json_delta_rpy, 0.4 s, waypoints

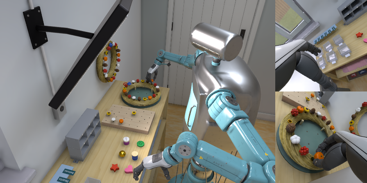R 340 -616 60, 2 -1 -100, 79 61 1, 19, tips 16 30 124, 23 62 125, 5 65 125. L 321 443 272, 0 0 -100, -100 0 0, 96, tips 15 12 123, 21 -106 124, 4 -106 125. Base. Camera 333 990 1026, 6 -83 -56, -100 -7 -1

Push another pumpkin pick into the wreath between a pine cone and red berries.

{"right": {"position": {"x": -3.8, "y": 1.6, "z": -32.5}, "rotation": {"roll": 0.3, "pitch": 0.9, "yaw": 0.1}, "grip": 0.04, "thumb": {"thumb_x": 3.4, "thumb_y": 32.2, "thumb_z": -13.5}, "index": {"index_x": -2.2, "index_y": -15.6, "index_z": -5.4}, "middle": {"middle_x": -0.3, "middle_y": -16.7, "middle_z": -6.7}}, "left": {"position": {"x": 1.5, "y": -2.0, "z": 0.6}, "rotation": {"roll": 0.1, "pitch": 0.1, "yaw": 0.0}}, "base": {"forward": 0.0, "left": -0.1, "turn_left": 0.0}}
